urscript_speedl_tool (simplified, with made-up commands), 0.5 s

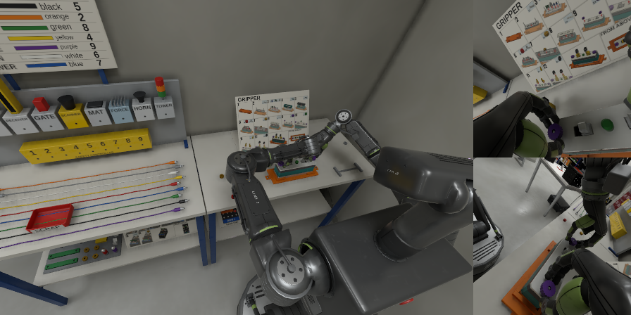R 422 716 708, 0 100 -2, -90 -1 -44, 27, tips 16 25 125, 24 68 125, 6 68 125, -10 40 61, -21 38 55. L 257 717 661, 0 100 0, 59 0 -81, 24, tips 15 -26 124, 24 -66 125, 5 -65 125, -10 -41 57, -22 -40 52. Base. Camera 815, 5 72 69, 100 -7 0

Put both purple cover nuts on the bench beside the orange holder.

right: speedl(in_tool([0.002, 0.000, 0.000, 0.02, -0.01, 1.62]), a=5)
right: rq_move(185)
right: set_thumb([0.000, 0.000, 0.000])
right: set_index([-0.002, 0.000, 0.002])
right: set_middle([0.000, 0.000, 0.000])
right: set_ring([0.000, -0.002, 0.004])
right: set_little([0.000, 0.000, 0.004])
left: speedl(in_tool([-0.001, 0.002, 0.000, 0.01, 0.00, 1.62]), a=5)
left: rq_move(193)
left: set_thumb([0.000, 0.000, 0.000])
left: set_index([0.000, 0.000, 0.000])
left: set_middle([0.000, 0.000, 0.000])
left: set_ring([0.000, 0.000, 0.000])
left: set_little([0.000, 0.000, 0.000])
set_base([0.000, 0.000, 0.000])
